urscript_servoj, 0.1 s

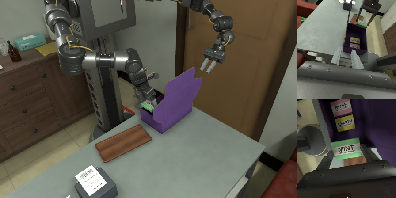R joints 74 24 -93 90 -65 -12 61, 534 -105 910, 7 25 -96, 100 -1 7, 85. L joints 79 39 -100 64 -39 46 39, 631 221 1006, 3 -81 -58, -100 -1 -2, 30. Torso joints 847. Base. Camera 1193 -676 1609, -60 52 -61, 68 73 -5
servoj([1.2834, 0.4145, -1.6205, 1.5641, -1.1320, -0.2067, 1.0723]) # right
rq_move(58) # right
servoj([1.3783, 0.6809, -1.7368, 1.1124, -0.6861, 0.7989, 0.6850]) # left
rq_move(185) # left
set_torso([0.847])
set_base([0.000, 0.000, 0.0000])

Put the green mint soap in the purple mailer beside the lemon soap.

servoj([1.2703, 0.3559, -1.6247, 1.5251, -1.1236, -0.2212, 1.0629]) # right
rq_move(63) # right
servoj([1.3783, 0.6820, -1.7350, 1.1172, -0.6862, 0.7946, 0.6869]) # left
set_base([0.000, 0.000, -0.0001])
